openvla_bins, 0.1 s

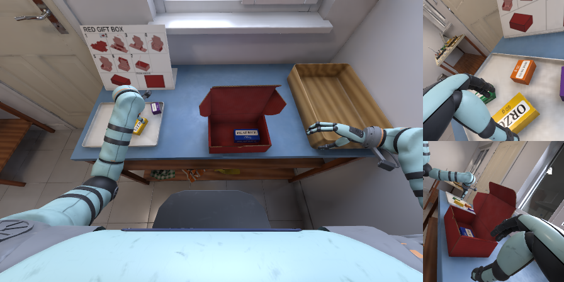R 362 -4 489, -54 32 78, -67 -73 -16, 59, tips 13 3 104, 18 75 105, 4 76 105. L -342 -96 619, 2 38 92, 95 28 -13, 75, tips 13 4 104, 18 -83 105, 3 -83 106. Base. Head 0 56. Camera 1341, 0 -44 -90

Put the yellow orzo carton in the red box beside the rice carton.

128 128 128 128 128 128 187 128 128 128 128 128 128 128 128 128 128 131 135 128 128 128 205 128 128 128 128 128 128 128 128 128 128 128 128 128 128
